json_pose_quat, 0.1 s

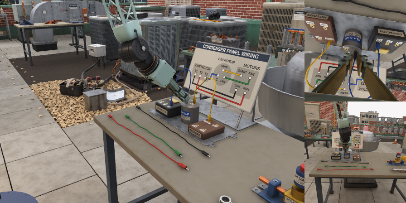R 843 -502 121, 73 -1 -69, 0 100 0, 11. Base. Camera 105 -1343 535, 52 77 -36, 83 -56 -1
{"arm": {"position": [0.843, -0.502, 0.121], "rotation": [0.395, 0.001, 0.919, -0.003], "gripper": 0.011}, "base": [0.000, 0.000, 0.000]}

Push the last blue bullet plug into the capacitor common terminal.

{"arm": {"position": [0.843, -0.503, 0.104], "rotation": [0.390, 0.003, 0.921, -0.004], "gripper": 0.000}}
